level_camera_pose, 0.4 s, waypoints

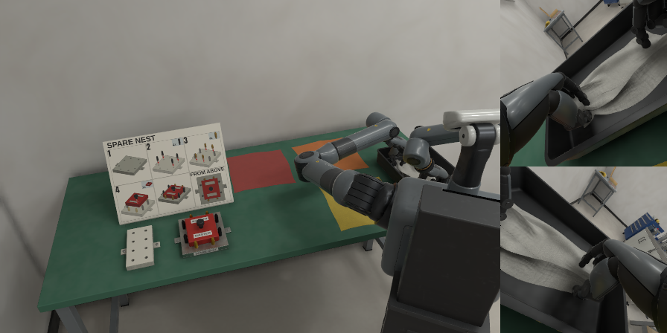R 612 938 1136, 1 100 1, 97 -1 22, 24, tips 17 18 123, 26 74 125, 6 44 69, -13 41 61. L 550 939 1315, 1 100 0, -97 0 -23, 1, tips 17 -33 123, 25 -59 124, 6 -44 68, -13 -41 60. Base. Camera 1778, -3 58 82, 100 6 0
R653735534501600501597499522024t500500500i500500500m500500500r500500500 L638735579501600500403500477001t500500500i500500500m500500500r500500500 B500500500

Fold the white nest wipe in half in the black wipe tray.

R653732534503600501597497522013t500509499i500493499m500500498r500501498 L638735579501600500403501477000t500496499i500505499m500500499r500500499
